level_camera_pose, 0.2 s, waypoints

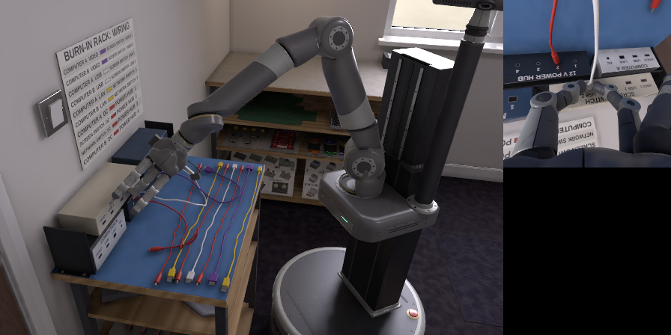R -295 644 926, -67 73 -11, -7 -22 -97, 8, tips 0 -13 174, 30 126 155, 0 19 178, -30 126 155. Base. Camera 756, 1 52 85, 100 -3 0
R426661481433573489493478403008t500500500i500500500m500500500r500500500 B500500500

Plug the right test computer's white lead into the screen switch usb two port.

R423662482433573489493478403000t500532481i500500501m500446464
